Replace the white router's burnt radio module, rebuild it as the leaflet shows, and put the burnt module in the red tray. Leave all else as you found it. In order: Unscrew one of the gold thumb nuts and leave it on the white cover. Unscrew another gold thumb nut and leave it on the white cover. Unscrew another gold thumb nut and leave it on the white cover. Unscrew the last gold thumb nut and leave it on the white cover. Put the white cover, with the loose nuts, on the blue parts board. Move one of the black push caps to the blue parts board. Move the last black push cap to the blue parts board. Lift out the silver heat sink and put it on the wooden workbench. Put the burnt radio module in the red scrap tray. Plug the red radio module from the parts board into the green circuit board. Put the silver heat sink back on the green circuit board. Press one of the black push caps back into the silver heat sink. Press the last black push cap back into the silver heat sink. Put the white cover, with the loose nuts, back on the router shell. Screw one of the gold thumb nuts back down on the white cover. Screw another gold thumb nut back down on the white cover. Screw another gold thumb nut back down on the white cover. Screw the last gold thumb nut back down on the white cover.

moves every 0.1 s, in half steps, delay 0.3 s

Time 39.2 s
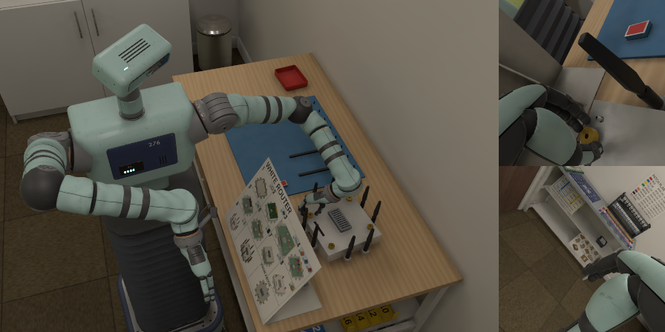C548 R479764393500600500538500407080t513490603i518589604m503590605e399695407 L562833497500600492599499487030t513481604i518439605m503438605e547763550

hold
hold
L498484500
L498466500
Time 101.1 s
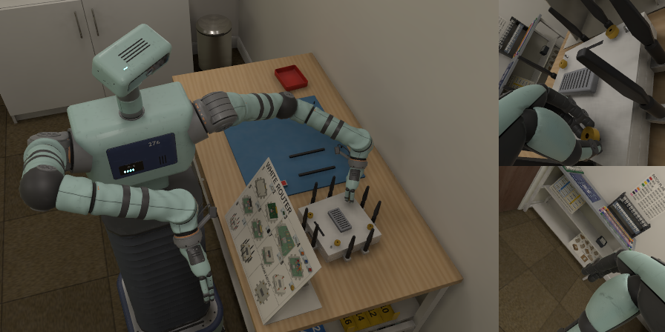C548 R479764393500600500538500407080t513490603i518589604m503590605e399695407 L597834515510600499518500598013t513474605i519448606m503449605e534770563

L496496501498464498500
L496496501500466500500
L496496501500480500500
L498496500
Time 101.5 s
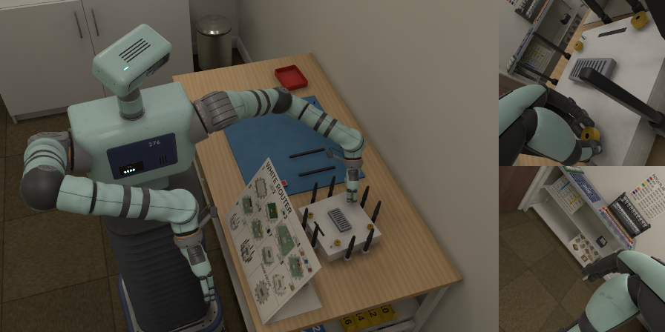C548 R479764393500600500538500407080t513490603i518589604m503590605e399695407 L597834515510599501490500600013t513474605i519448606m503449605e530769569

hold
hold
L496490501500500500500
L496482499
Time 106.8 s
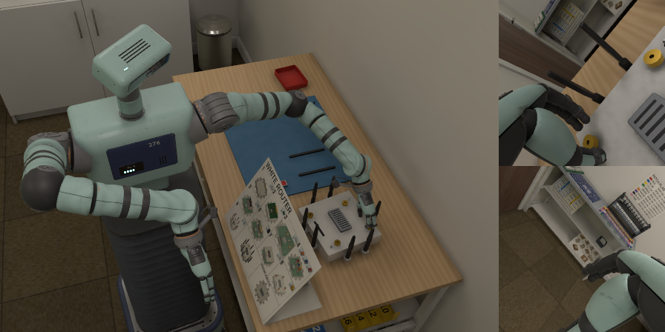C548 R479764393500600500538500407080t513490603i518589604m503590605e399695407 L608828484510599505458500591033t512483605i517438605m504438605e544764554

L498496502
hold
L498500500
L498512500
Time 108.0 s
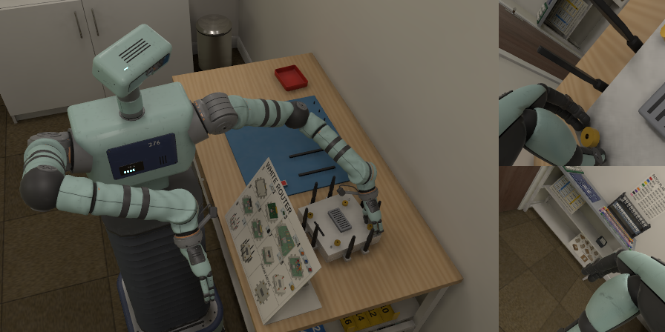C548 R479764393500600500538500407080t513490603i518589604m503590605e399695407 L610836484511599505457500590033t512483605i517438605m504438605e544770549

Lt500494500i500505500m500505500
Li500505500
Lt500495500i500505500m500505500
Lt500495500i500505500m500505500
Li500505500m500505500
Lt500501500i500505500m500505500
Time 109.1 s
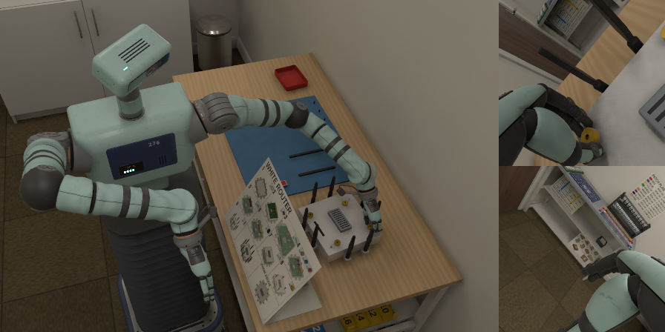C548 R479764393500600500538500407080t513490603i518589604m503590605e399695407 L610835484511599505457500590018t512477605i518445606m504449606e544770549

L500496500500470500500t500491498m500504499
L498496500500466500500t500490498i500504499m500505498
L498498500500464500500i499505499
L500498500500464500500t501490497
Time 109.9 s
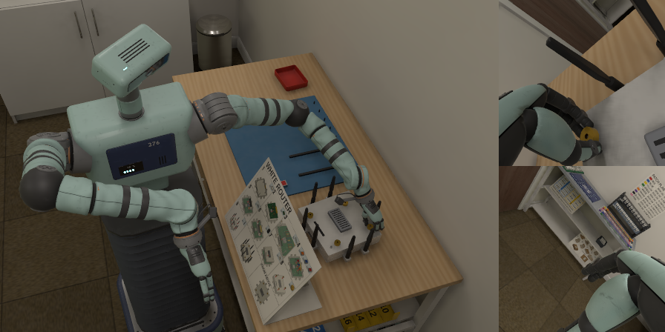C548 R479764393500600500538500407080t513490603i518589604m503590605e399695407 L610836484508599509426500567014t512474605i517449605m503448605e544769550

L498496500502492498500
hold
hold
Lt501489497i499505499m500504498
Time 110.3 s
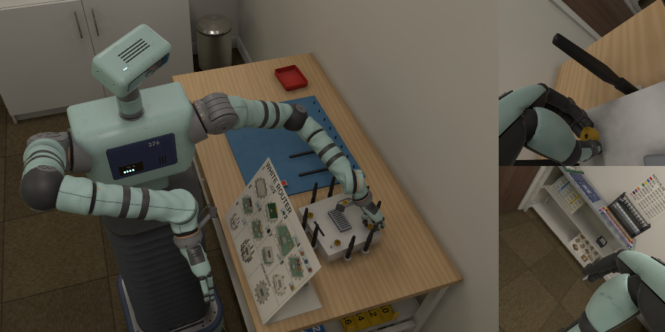C548 R479764393500600500538500407080t513490603i518589604m503590605e399695407 L610835484507599511416500554013t513474605i518449605m503448605e544772549

Lt500496499i500502499m500501499
Lt500501500i500499500m500499500
L498498502t500501500i500499500m500499500
Lt500502500i500498500m500498500
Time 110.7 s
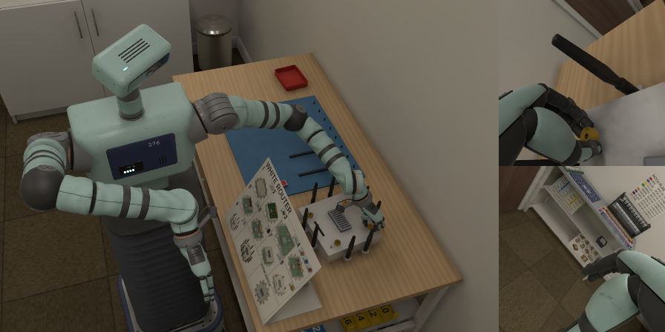C548 R479764393500600500538500407080t513490603i518589604m503590605e399695407 L610835484507599511416500554014t513475605i518448605m503448605e544772548

Lt500502500i500497500m500497500
Lt500506500i500493500m500494500
Lt500507499i500491500m500494500
Lt500507500i500490501
Li500492501
L500496500t501500500i499494501
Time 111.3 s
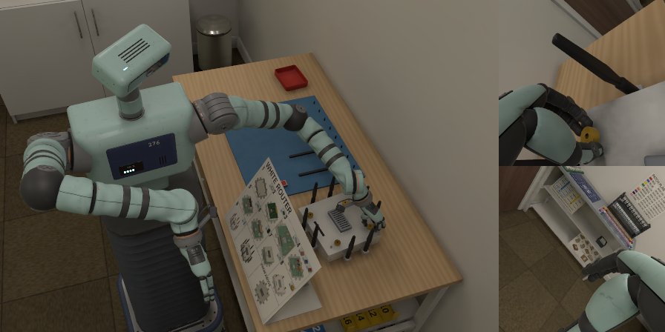C548 R479764393500600500538500407080t513490603i518589604m503590605e399695407 L610835484507599511416500554023t513479605i518444605m503443605e544772549

L514494501498502500500t500498500
L525492501
L510494490500502500500i500502500
L490494478i501505500
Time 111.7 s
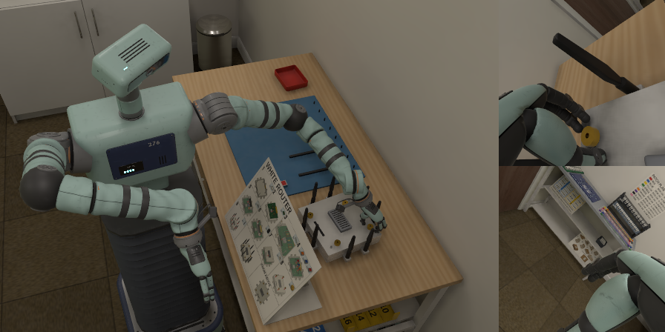C548 R479764393500600500538500407080t513490603i518589604m503590605e399695407 L611835484507599510416500554033t513484604i517436605m503440605e544772548

L483494475t502495500
L484494479t504493500
L477496496t503492499
L470496514
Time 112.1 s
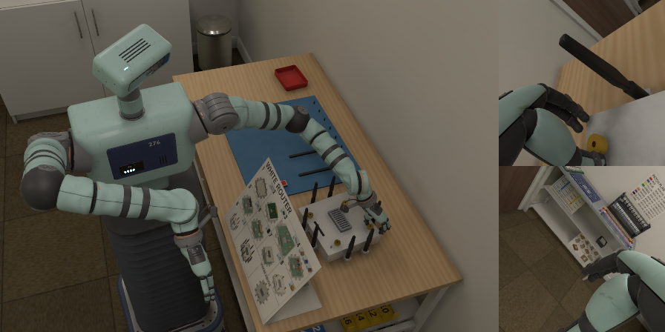C548 R479764394500600500538500407080t513490603i518589604m503590605e399695407 L612835482507599510417500555036t510487605i518437606m503440605e545772546

L476496523t500500499
L488496525t499502500
L503496528
L512496532
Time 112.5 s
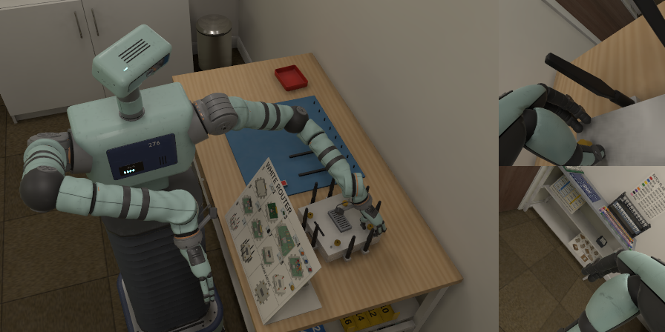C548 R479764393500600500538500407080t513490603i518589604m503590605e399695407 L608835482507599510417500555027t513479604i518439606m503440605e543772549

L509498537m501503499
L505498536i499503499
L508496511i499506499
L515494483i499506499
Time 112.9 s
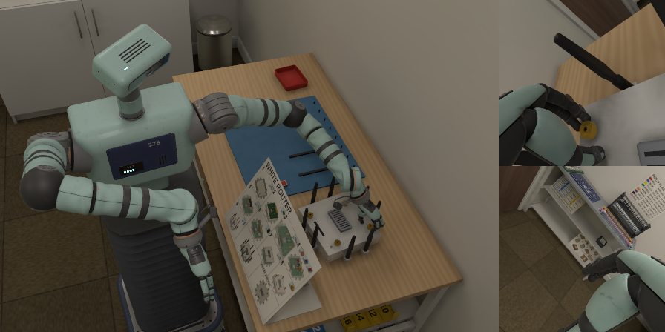C548 R479764393500600500538500407080t513490603i518589604m503590605e399695407 L609835487507599510417500555031t513481604i519436606m503439605e542770553

L521496470i500501500
L518496468
L502496469
L486496470
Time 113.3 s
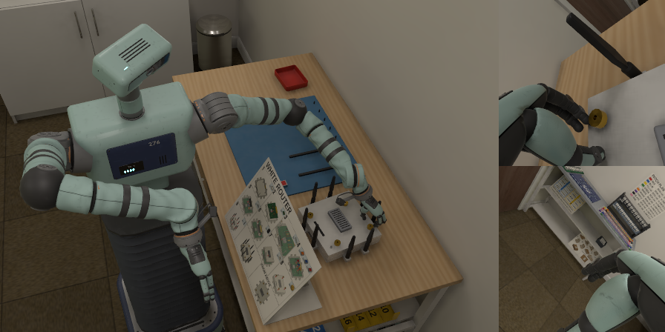C548 R479764394500600500538500407080t513490603i518589604m503590605e399695407 L612835488507599510417500555028t513481604i517441605m504440605e544770549

L481494475t504497500
L482494481t506493500
L479496496t505493500
L472498511t502496500
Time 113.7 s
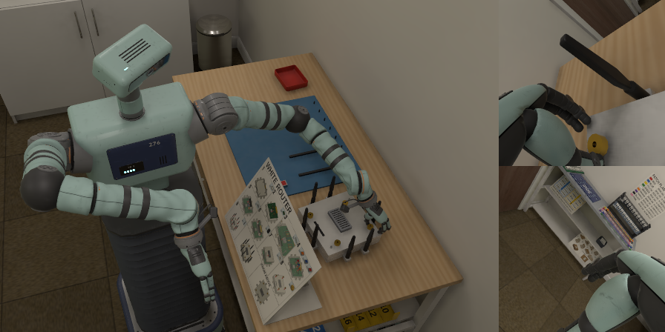C548 R479764393500600500538500407080t513490603i518589604m503590605e399695407 L612835482506599510417500555035t509487604i518440605m504440605e545772546

L476496523t499500500
L487496527
L502496530
L512496532m499502500
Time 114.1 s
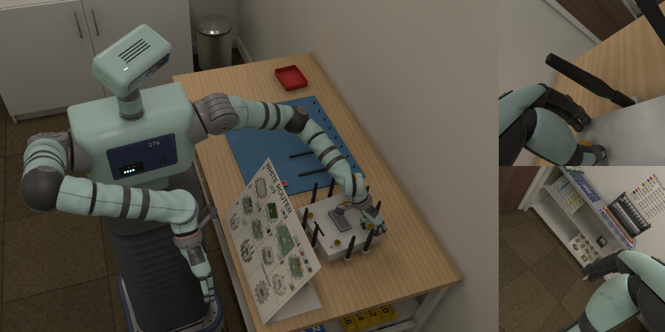C548 R479764393500600500538500407080t513490603i518589604m503590605e399695407 L608835481507599510417500555028t514480605i518440605m504440605e543772549

L511496535m499504500
L504496534
L508498513i499505500m500501500
L515496485i499505500
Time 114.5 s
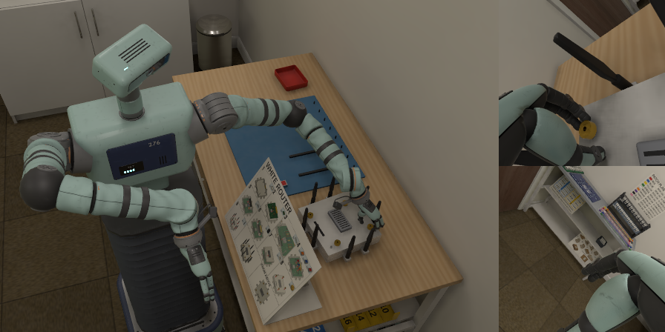C548 R479764393500600500538500407080t513490603i518589604m503590605e399695407 L609835487507599510417500555032t513481605i518436606m504439605e543769553

L519496470i500501500m500499500
L518496466
L502496469
L487494472
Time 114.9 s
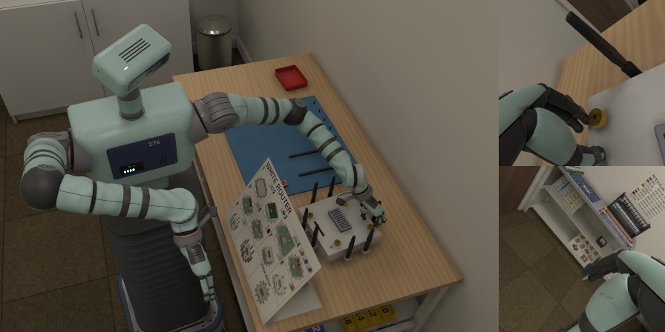C548 R479764394500600500538500407080t513490603i518589604m503590605e399695407 L612835488507599510417500555029t513481605i517441606m503440605e544770549

L483494475
L482494481t504493500
L477496496t504492499
L472496513
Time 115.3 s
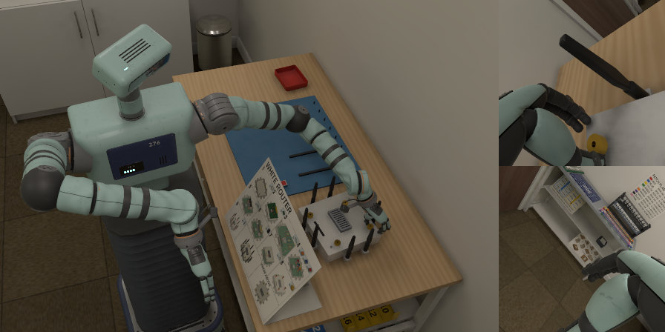C548 R479764393500600500538500407080t513490603i518589604m503590605e399695407 L613835482506599510417500555035t510487605i518440605m503439605e545772545

L478496523t500499500
L486496525t499502500
L501496528
L512496532
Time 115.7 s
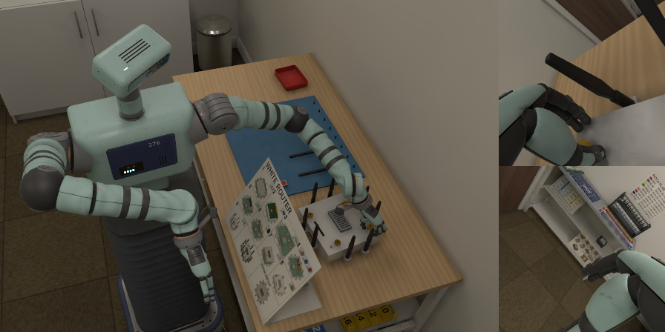C548 R479764393500600500538500407080t513490603i518589604m503590605e399695407 L608835482507599510417500555027t514480604i518440605m503439605e544771549

L511496537m500504499
L504498534m500502499
L506498511i499505499
L515496485
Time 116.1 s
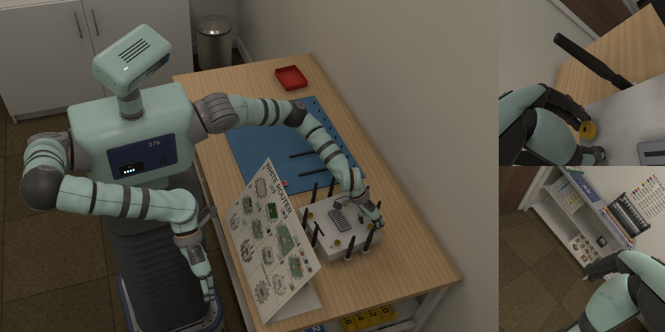C548 R479764393500600500538500407080t513490603i518589604m503590605e399695407 L609835487507599510417500555032t513482604i518436606m503439606e543769553

L521496470m500499500
L518494466i500499500
L502496469
L487496472
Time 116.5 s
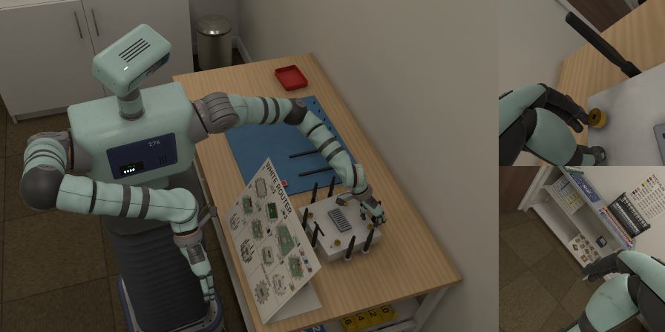C548 R479764393500600500538500407080t513490603i518589604m503590605e399695407 L613835487506599510417500555029t513482604i517441605m503440605e544770549

L481494475t502496500
L482494481t504493500
L477496496t503492500
L472496511t502496500
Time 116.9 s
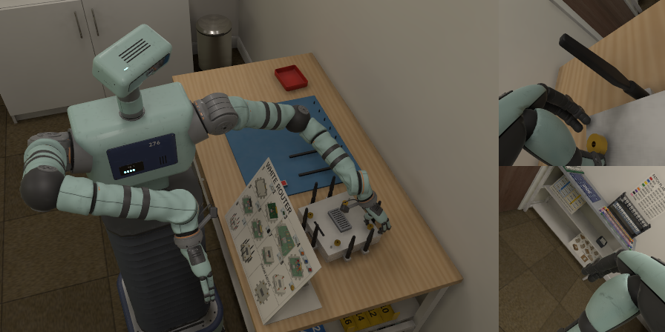C548 R479764393500600500538500407080t513490603i518589604m503590605e399695407 L613835482507599510417500555035t510487605i517440605m503439605e545772546

L478496523t500499500
L487496527t499501500
L502496530
L512496532
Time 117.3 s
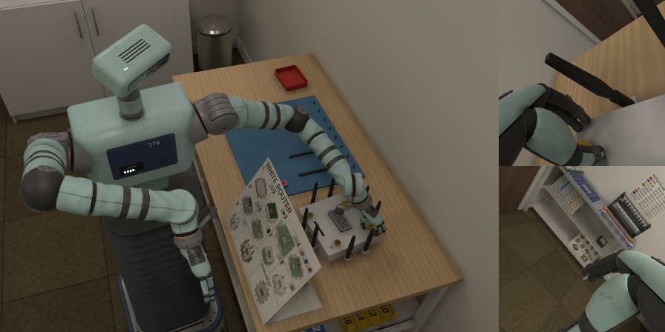C548 R479764393500600500538500407080t513490603i518589604m503590605e399695407 L608835481507599510417500555028t513480605i517440605m503439605e544771549

L511496535t500501500i500501500m500504500
L504498534m500502500
L508498511i500505500
L515496483i500504500
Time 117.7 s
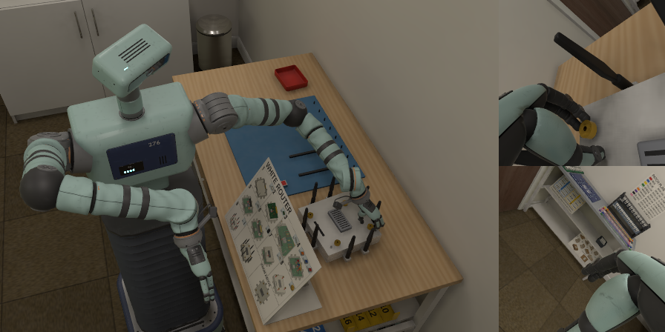C548 R479764393500600500538500407080t513490603i518589604m503590605e399695407 L610835488507599510417500555031t513481605i518436606m503439605e543769553

L521494470i500501500
L518496468
L502496469i500499500
L484496470
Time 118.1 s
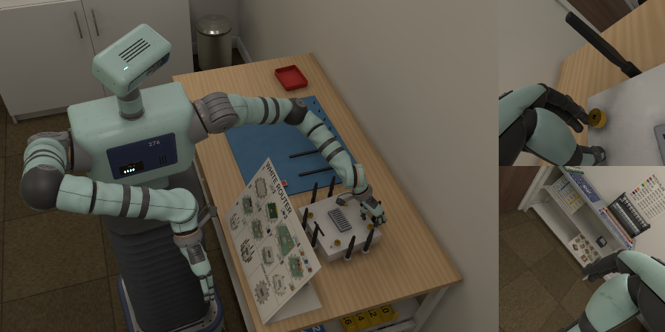C548 R479764393500600500538500407080t513490603i518589604m503590605e399695407 L613835487506599510417500555029t513482605i518441605m503440605e545769549

L481494475
L485494483t504493499
L489496506t504492499
L489496529t502496499
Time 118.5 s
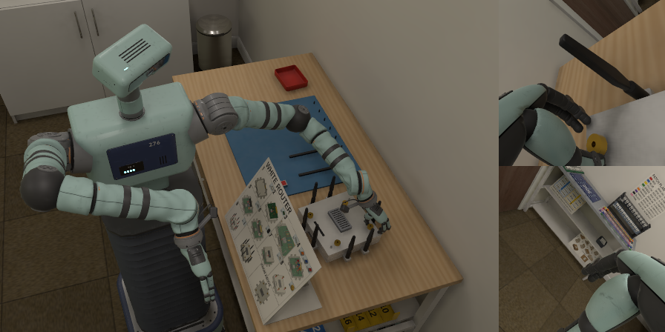C548 R479764393500600500538500407080t513490603i518589604m503590605e399695407 L612835482507599510417500555035t510487605i518440605m503440605e545771546

L493496526t500499500
Lt499501500
hold
hold
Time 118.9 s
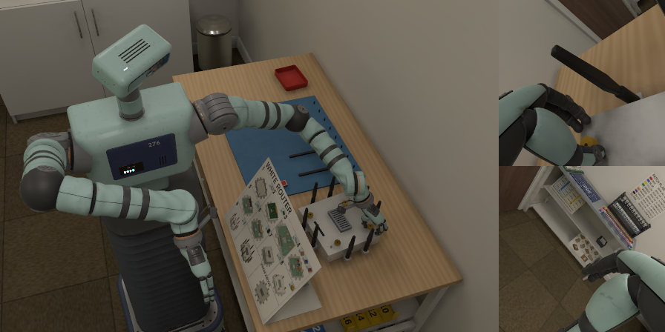C548 R479764393500600500538500407080t513490603i518589604m503590605e399695407 L610835483507599510417500555028t514480604i518440605m503440605e544770549

L513496502
L525494501
L510494490
L492494477t499498500
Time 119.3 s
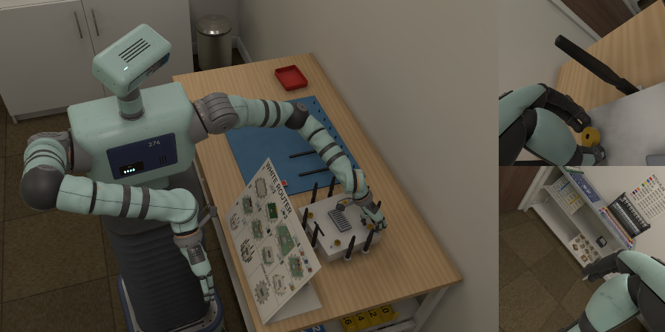C548 R479764393500600500538500407080t513490603i518589604m503590605e399695407 L611835484507599510417500555029t513481604i518440605m503440605e545770548

L483496475t501495500
L484496481t502493500
L477496496t502493500
L470496514t501497500
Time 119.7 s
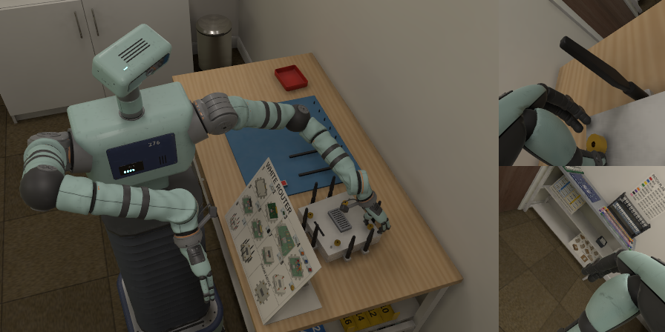C548 R479764394500600500538500407080t513490603i518589604m503590605e399695407 L612835481507599510417500555034t511486605i518440605m503440605e545771546

L476496523t500501500
L486496525
L501496528
L513496534
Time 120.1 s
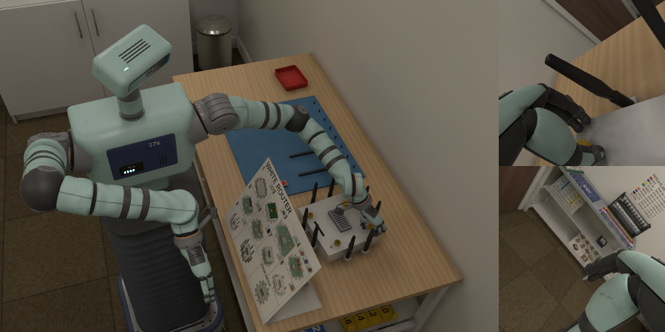C548 R479764393500600500538500407080t513490603i518589604m503590605e399695407 L608835481507599510417500555028t513480605i518440605m503440605e544771549

L511498537
L505498536
L508496513i499506499
L515494485i500506499
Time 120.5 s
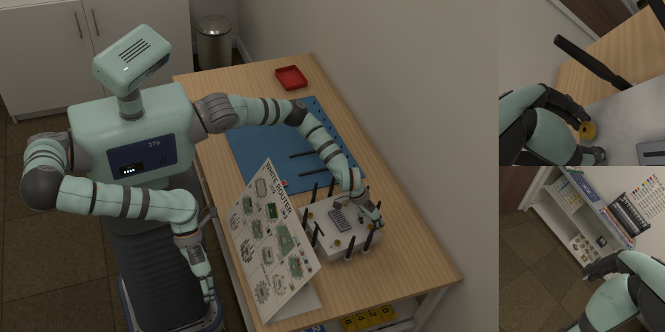C548 R479764393500600500538500407080t513490603i518589604m503590605e399695407 L609835487507599510417500555032t513482605i518435606m503439605e543768553

L519496470i500502500
L518496466i500499500
L504496467
L487496472i500499500
